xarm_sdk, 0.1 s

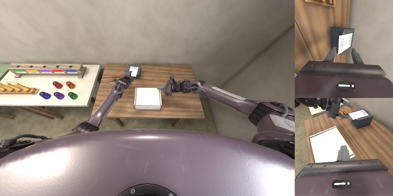R 539 -86 142, 35 74 -58, 90 -43 0, 0. L 690 143 111, 84 -13 -53, 52 -8 85, 50. Base. Head 0 62. Camera 119 -1 770, 47 0 -88, 0 -100 0
right.set_servo_cartesian([538.9, -86.1, 141.7, -179.8, -54.9, 64.6])
right.set_gripper_position(0)
left.set_servo_cartesian([689.9, 143.5, 110.7, 121.9, 0.0, 81.4])
left.set_gripper_position(388)
base.move(0.0, 0.0, 0.0)
head.move(0.1, 62.0)

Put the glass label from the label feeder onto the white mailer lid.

right.set_servo_cartesian([539.8, -86.3, 141.2, -179.8, -54.9, 64.6])
left.set_servo_cartesian([707.4, 141.9, 99.5, 122.1, -0.1, 81.0])
base.move(0.2, 0.0, 0.0)
